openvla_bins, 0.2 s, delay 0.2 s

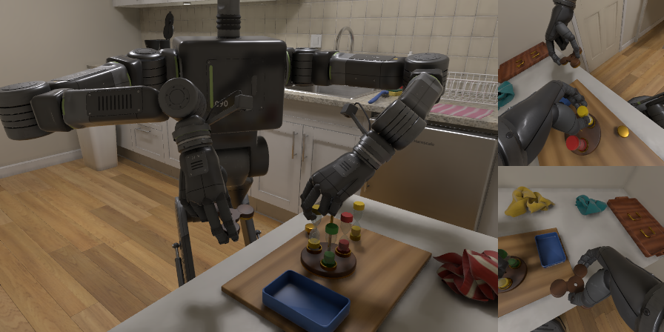R -36 96 654, 29 80 53, 6 54 -84, 60, tips 15 9 125, 24 85 125, 7 84 126, -10 42 56, -22 42 51. L 137 88 743, -17 78 60, 86 -18 48, 17, tips 15 -30 124, 24 -62 125, 6 -62 125, -10 -40 61, -21 -40 55. Base. Camera 463, 0 -94 -35

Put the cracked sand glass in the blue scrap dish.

128 128 128 128 128 128 121 128 128 128 128 128 128 128 128 128 128 128 128 128 128 128 111 133 109 97 130 105 6 128 128 128 128 128 128 128 128 128 128 127 127 128 127 127 128 128 128
